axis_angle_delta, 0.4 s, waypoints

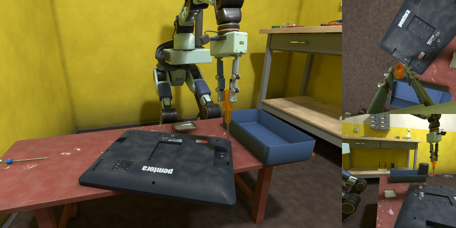R 767 -91 262, 16 -2 -99, -92 -38 -14, 32. Camera 1342 -416 443, -91 22 -36, 24 97 -1

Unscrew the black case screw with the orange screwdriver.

position: 0.5 0.3 -0.3; rotation: -0.16 0.03 0.99 34.8; gripper: 0.0
